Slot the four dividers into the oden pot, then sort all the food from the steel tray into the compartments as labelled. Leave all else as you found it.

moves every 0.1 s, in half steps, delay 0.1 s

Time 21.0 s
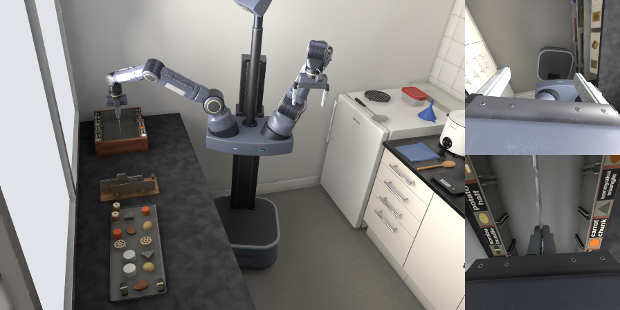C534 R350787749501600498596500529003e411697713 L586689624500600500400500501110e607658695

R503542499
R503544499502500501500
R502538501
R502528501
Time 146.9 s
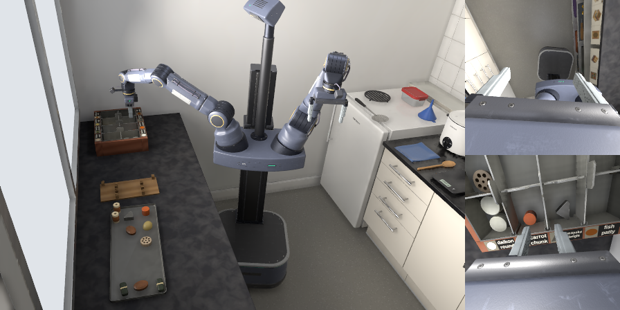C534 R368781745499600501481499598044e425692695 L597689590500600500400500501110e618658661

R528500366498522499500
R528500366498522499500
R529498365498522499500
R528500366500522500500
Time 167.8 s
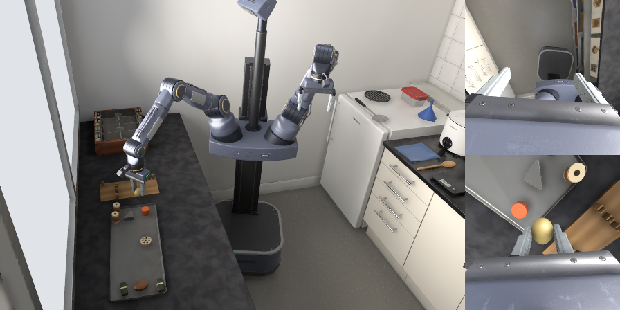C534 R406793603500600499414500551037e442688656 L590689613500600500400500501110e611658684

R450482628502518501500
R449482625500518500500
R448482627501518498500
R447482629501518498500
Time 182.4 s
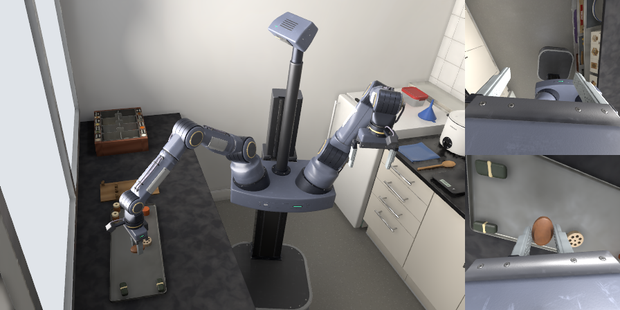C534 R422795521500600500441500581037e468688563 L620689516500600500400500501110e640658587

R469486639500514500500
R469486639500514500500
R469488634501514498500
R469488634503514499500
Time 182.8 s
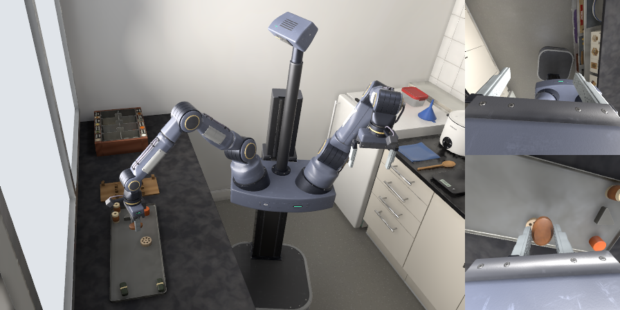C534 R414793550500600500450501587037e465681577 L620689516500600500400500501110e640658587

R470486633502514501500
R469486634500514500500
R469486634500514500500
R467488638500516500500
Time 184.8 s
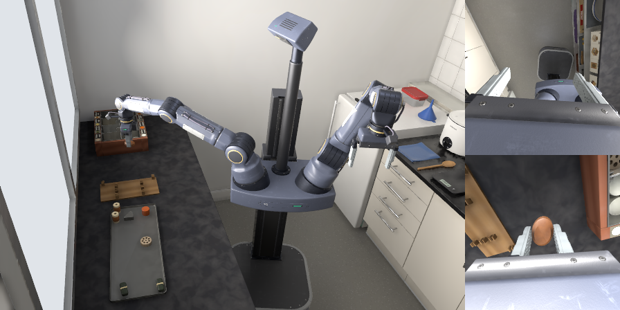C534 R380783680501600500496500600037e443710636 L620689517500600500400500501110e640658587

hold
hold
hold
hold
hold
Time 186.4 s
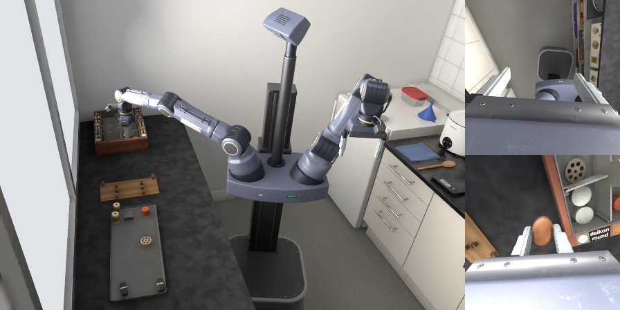C534 R374782702500600500497500600037e437711658 L614689538500600500400500501110e634658608

B438480500
B433479499
B432478499
B431478500
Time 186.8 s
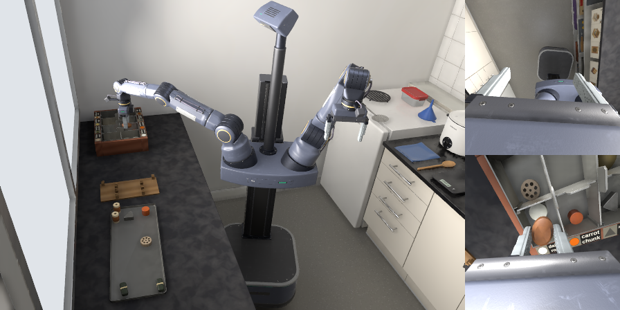C534 R366782730500600500497500600037e429710685 L605689565500600500400500501110e626658635

B432478500
B435479500
B437480499
B442482500
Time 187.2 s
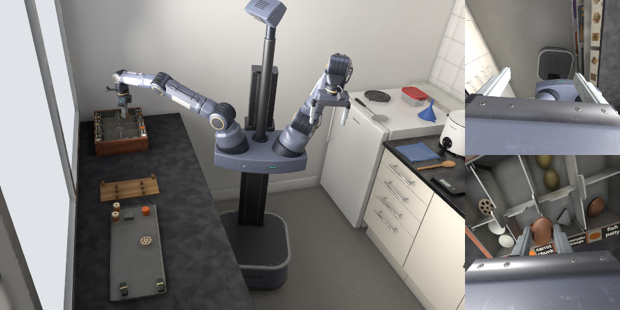C534 R357782757500600500497500600037e420710712 L597689592500600500400500501110e617658662

B448484500
B455486500
B464488499
B471491500
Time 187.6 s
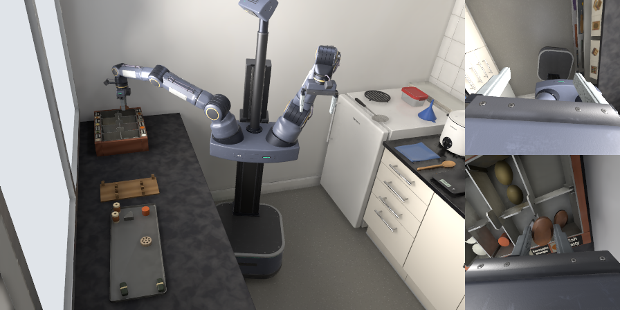C534 R351782777500600500497500600037e414710732 L591689612500600500400500501110e611658682

B480494500
B490497500
hold
hold
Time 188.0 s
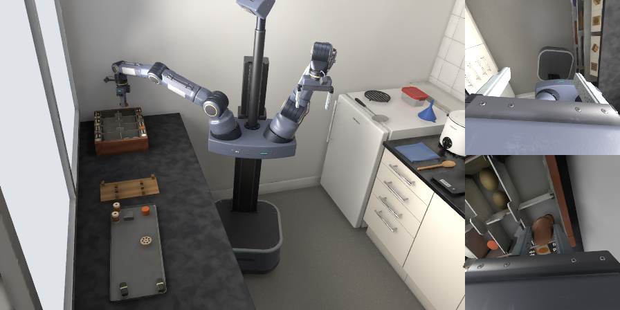C534 R350782782500600500497500600037e413710737 L589689617500600500400500501110e610658687

hold
hold
R499516502
R497536501
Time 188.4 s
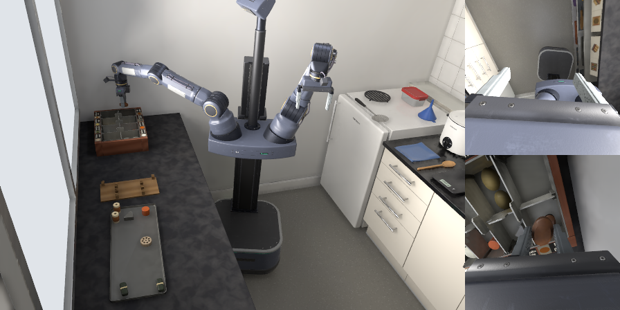C534 R350783782500600500497500600037e413711737 L589689617500600500400500501110e610658687

R498556499
R500564500
R499566497
R496564495
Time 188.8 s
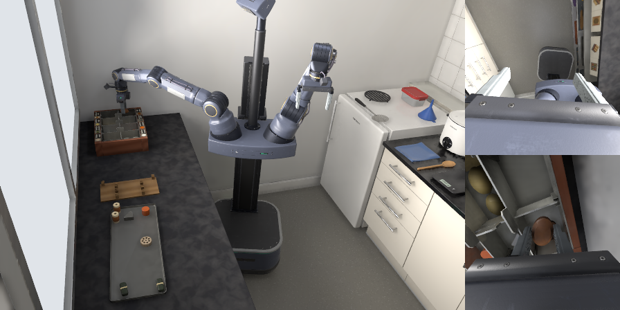C534 R349796782500600500497500600037e411718738 L589689617500600500400500501110e610658687

R496558495
R498552496
R499540497
R500528500500498500505
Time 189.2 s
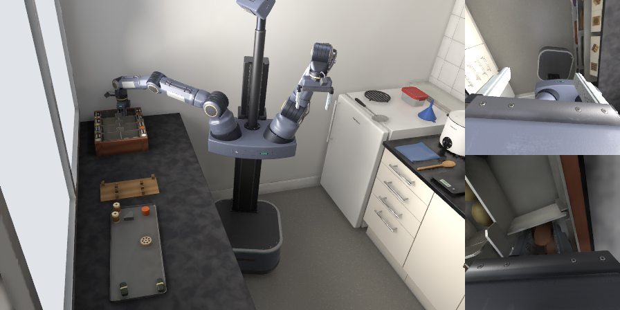C534 R348807781500600500497500600037e410725739 L589689617500600500400500501110e610658687

R500514500
R502504501
hold
hold
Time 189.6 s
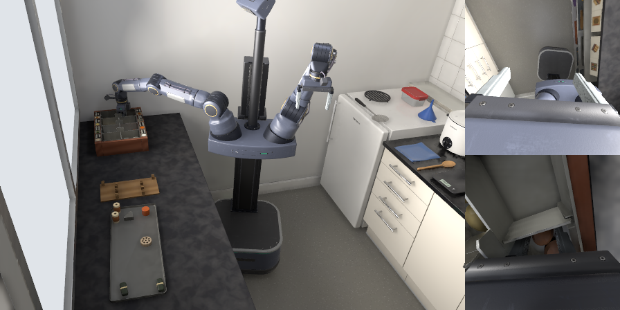C534 R348810781500600500496500600042e409727739 L589689617500600500400500501110e610658687

hold
R503476499
R503450499
R502414501
R503394499
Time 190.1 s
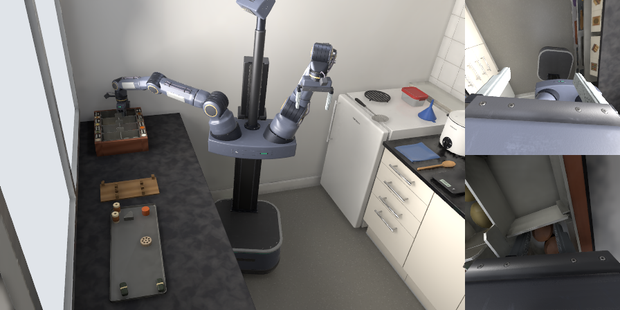C534 R348803781500600500496500600042e410721738 L589689617500600500400500501110e610658687

R505396491
R509412475500500500505
R517444438
R524468401500498500500
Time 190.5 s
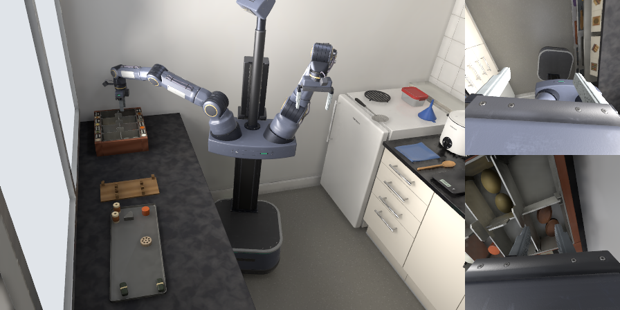C534 R349784778500600500496500600042e413706732 L589689617500600500400500501110e610658687

R532486371500496500500
R538492365500496500500
R538498365
R536498364498498499500
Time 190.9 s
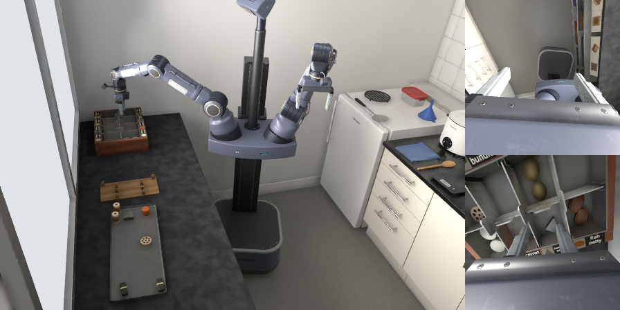C534 R356781752499600500494500600047e419689715 L589689617500600500400500501110e610658687

R537500362498496499500
R537500362500496500500
R537498362500496500500
R537498362
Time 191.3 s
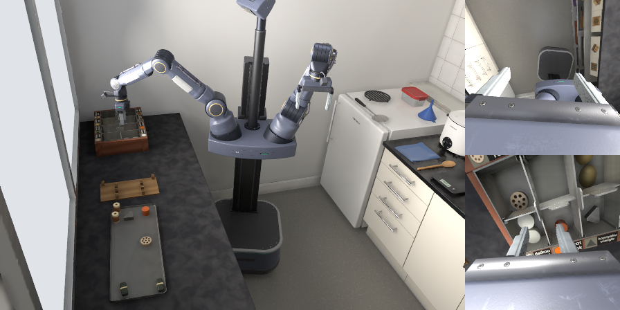C534 R363781723499600500492500600047e427679703 L589689617500600500400500501110e610658687

R537498362498496499500
R537502362498496499500
R536506364500496500500
R536512364500496500500
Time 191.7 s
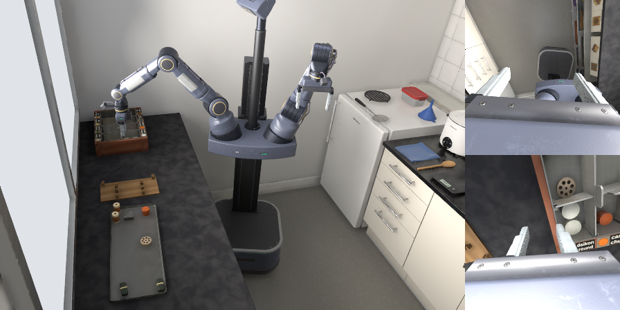C534 R371782695500600500489500599047e433675694 L589689617500600500400500501110e610658687

R535516366
R535518363498496499500
R535520366
R535520366500496500500
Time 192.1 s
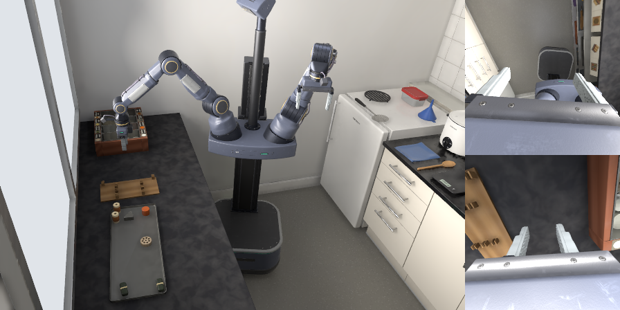C534 R378785666500600500486500599047e435677684 L589689616500600500400500501110e610658687

R534520368500496500500
R536520364
R536522369497496501500
R534522368
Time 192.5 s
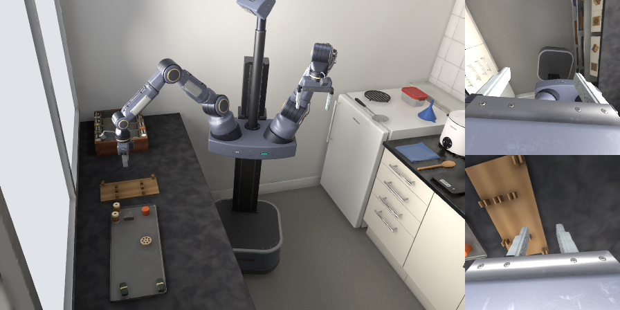C534 R386790638500600501484499599047e437683670 L589689616500600500400500501110e610658687

R534520368500496500500
R535520366500496500500
R535522366
R533522369497496501500
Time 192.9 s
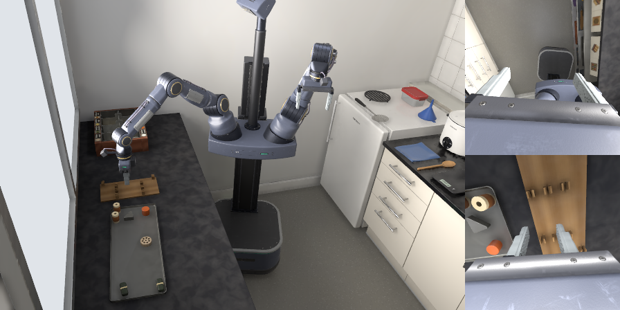C534 R393795610500600501482499598047e440695654 L589689616500600500400500501110e610658687

R534520372
R533518383500496500500
R526514411
R517508438
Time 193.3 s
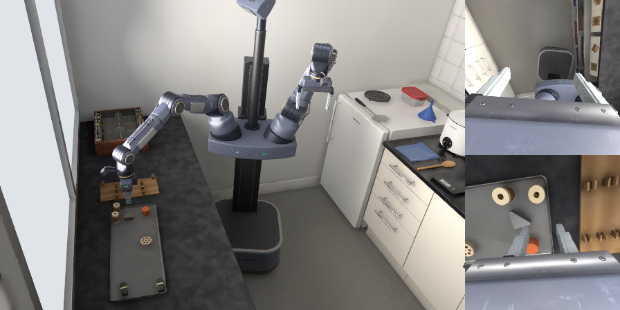C534 R400800585500600501479499598047e443714642 L589689616500600500400500501110e610658687

R505500471
R502498492497500501500
hold
R502498501
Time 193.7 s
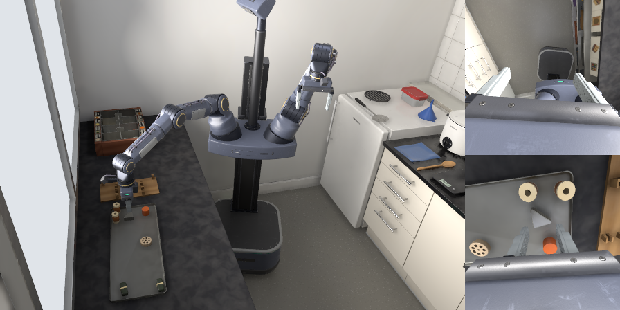C534 R401800579500600500479500598047e444718641 L589689617500600500400500501110e610658687

hold
hold
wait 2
R500496504
R501496505
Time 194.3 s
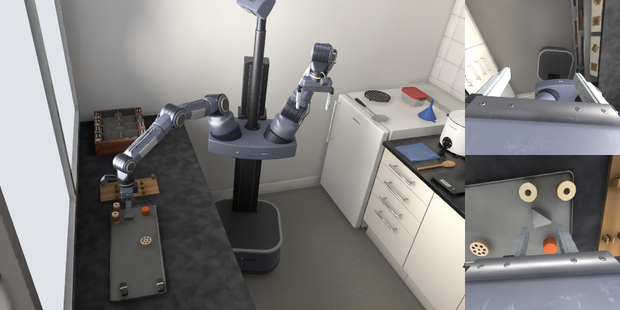C534 R401801579500600500479500598047e444718641 L589689616500600500400500501110e610658687

hold
hold
hold
R502514501
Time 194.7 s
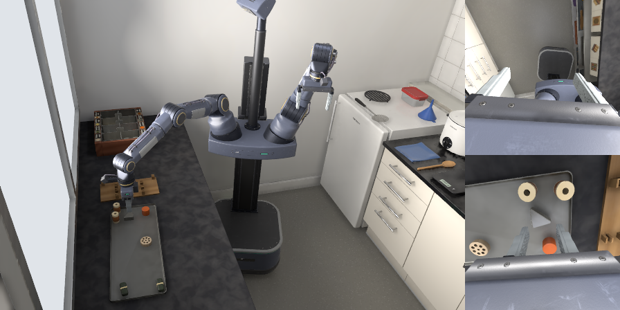C534 R401800579500600500479500598047e444717641 L589689616500600500400500501110e610658687

R502530501500502500500
R502548501
R500554500500502500500
R501548503
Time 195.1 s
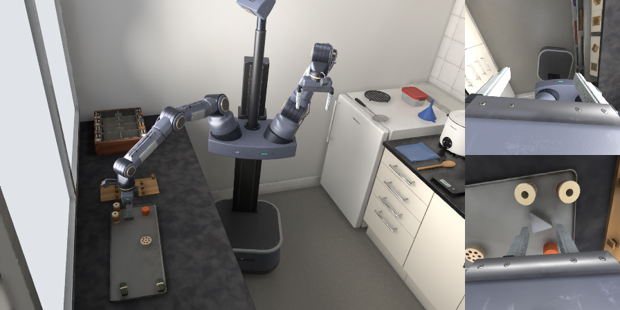C534 R401809579500600500480500598047e443723640 L589689616500600500400500501110e610658687

R501532503
R502512501
R502502501
hold
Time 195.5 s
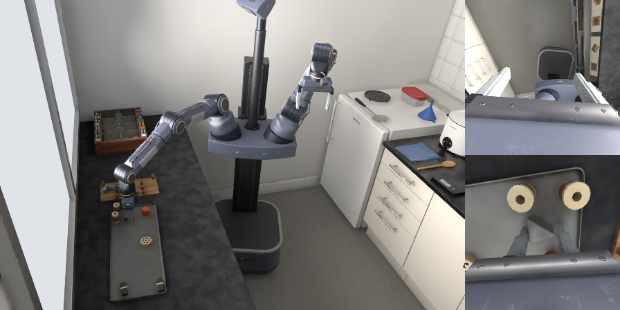C534 R401814579500600500480500598047e443727639 L589689616500600500400500501110e610658687

R502498504500500500497
R501496503500500500496
hold
hold
R502498501499500502497
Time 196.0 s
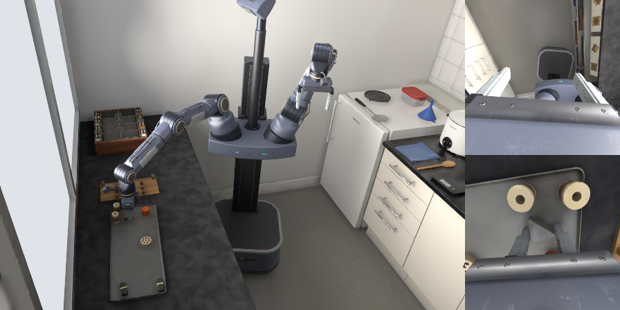C534 R401814579500600500480500598043e443727639 L589689616500600500400500501110e610658687

hold
R503498502500500500500
R502498504
hold
hold
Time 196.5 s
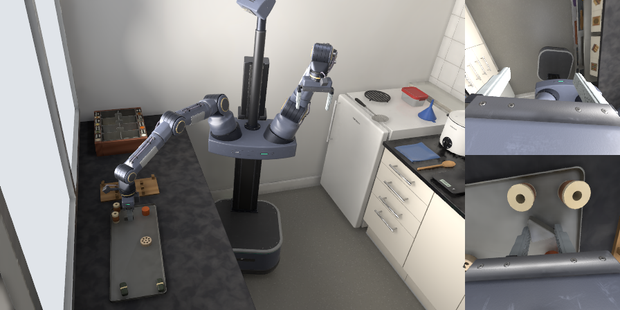C534 R401814579500600500480500598041e443726639 L589689616500600500400500501110e610658687

R501476503
R501452503
R500428504
R499422513
R492436546
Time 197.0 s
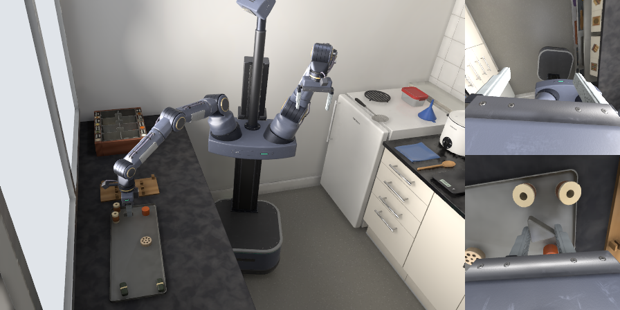C534 R401804579500600500480500598041e443717641 L589689616500600500400500501110e610658687

R482456584
R474470619500498500500
R471476631
R471478640500498500500
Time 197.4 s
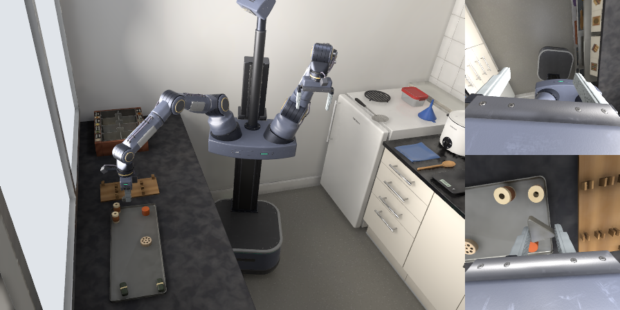C534 R396795597500600500479500598041e441697652 L589689617500600500400500501110e610658687

R472480638501498498500
R470478637
R469478639500498500500
R470478637500498500500
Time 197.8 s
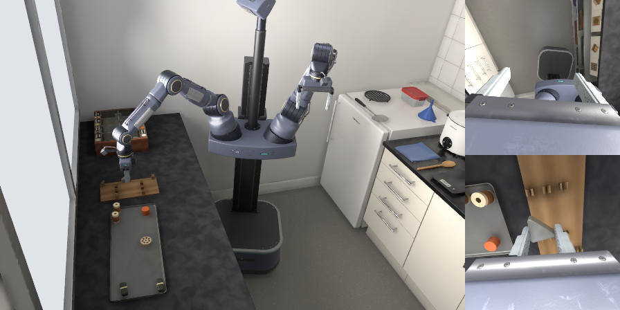C534 R389791625500600500478500598041e438684668 L589689616500600500400500501110e610658687

R470478637502498501500
R471480635502498501500
R471480640
R469478639501498498500
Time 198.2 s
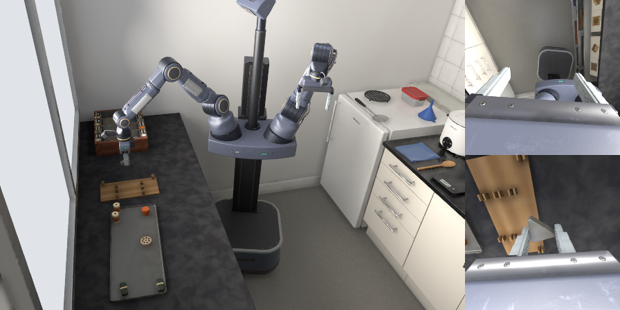C534 R383787654499600500477500597041e436677682 L589689616500600500400500501110e610658687

R470480637
R468482641500498500500
R470484642500498500500
R471486635500496500500
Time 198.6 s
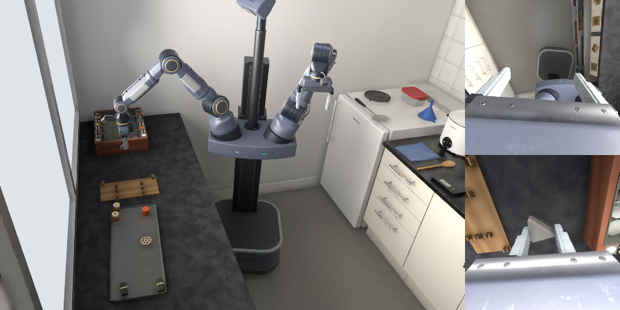C534 R375784682500600500475500597041e434674693 L589689617500600500400500501110e610658687

R470490637
R469494639502498501500
R468498641502498501500
R468498641
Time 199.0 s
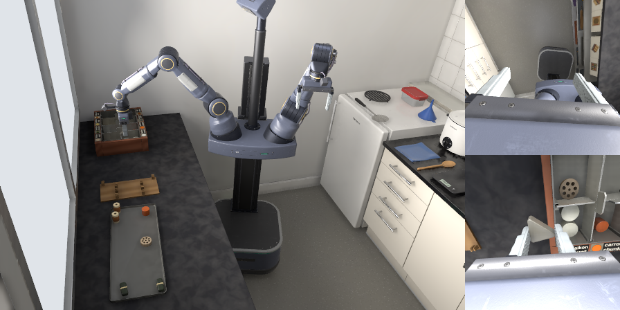C534 R368782710500600500474500596041e429677702 L589689616500600500400500501110e610658687

R469498639500498500500
R470498637
R470500642500498500500
R471502635
